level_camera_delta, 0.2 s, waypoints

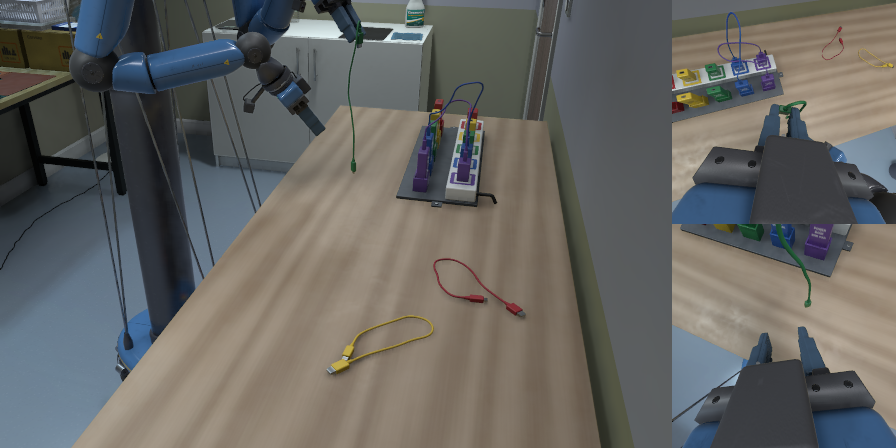R -48 476 1360, 57 80 20, 31 2 -95, 40. L 43 277 1385, 50 77 -40, -62 0 -78, 16. Base. Camera 1478, 0 48 88, 100 0 0

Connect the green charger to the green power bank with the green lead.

R513515493499498500500 L500500500500500500484 B500500500
